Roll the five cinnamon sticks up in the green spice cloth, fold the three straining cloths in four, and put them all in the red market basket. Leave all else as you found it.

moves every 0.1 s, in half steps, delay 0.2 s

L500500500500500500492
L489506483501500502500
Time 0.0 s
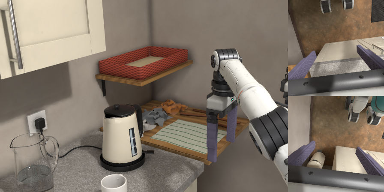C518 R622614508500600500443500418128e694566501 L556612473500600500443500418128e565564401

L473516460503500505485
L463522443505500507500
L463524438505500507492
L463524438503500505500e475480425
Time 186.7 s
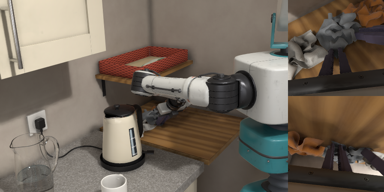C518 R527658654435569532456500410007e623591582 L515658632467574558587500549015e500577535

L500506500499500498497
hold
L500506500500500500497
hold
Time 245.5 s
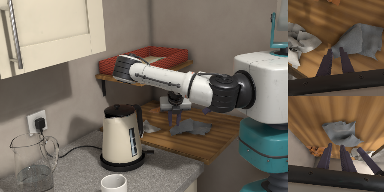C518 R568636610451573547431500428025e656636563 L531648604499585552600500502023e487559516

R487536463498502497500 L500502500
R494518480
R499504496
hold
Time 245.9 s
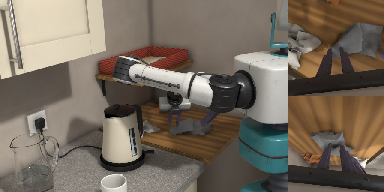C518 R564646600454576546429500429025e655639557 L530648604500586552600500500023e487560516

hold
hold
R496510501500504500497 L498508501503508501500
R493520500500506500496 L498518504507514500500
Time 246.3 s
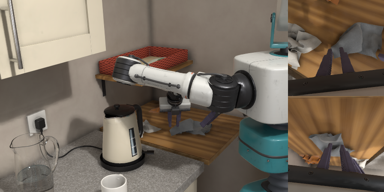C518 R564647599454576546429500429025e655639557 L530649604500586552600500500023e487560516

R490524500500506500500 L497522502507516500500
R491522501500506500500 L498522501506516498500
R494520502500506500500 L499520503506516498500
R496520501500504500500 L499520503507516500500
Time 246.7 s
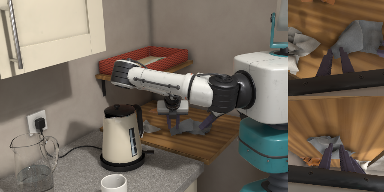C518 R563651599456576548426500432021e654640555 L530652605506583555599500490023e486562514

R497522499 L498516501506510501500e492524488
R500520500500502500500e507504495 L500516500502504499500e494524492
R500518500500502500497 L500516500
R500518500 L500514500
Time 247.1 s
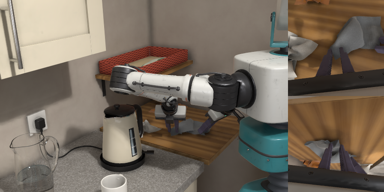C518 R562655599458576549425500434021e655640553 L530656605511581557598500481023e484566512

R500510500 L500506500
L500504500500500500497
hold
hold
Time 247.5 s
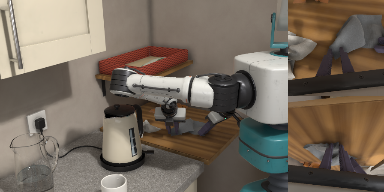C518 R562658599458576549424500435018e655641553 L530658605512581558598500480023e484568512

L499504498500498500508
hold
hold
R500504500497500499497 L500504500497500499497
